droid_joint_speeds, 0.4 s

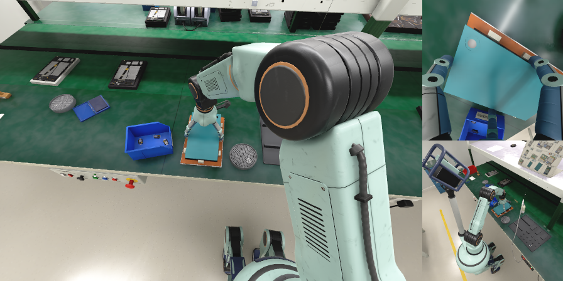R joints -30 31 92 -12 41 -142, 477 277 47, 12 3 -99, -99 1 -12, 142, tips 0 -81 146, 68 38 147, -73 41 145. Torso joints 160. Base. Head 5 58. Camera 50 216 636, 53 5 -85, 9 -100 0

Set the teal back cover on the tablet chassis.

[0.00, 0.01, 0.00, 0.00, -0.01, 0.00, 0.00, 0.001, -0.002, -0.002, 0.018, 0.004, -0.005, -0.014, 0.005, -0.006, 0.000, 0.000, 0.000, 0.000, 0.00, 0.00]
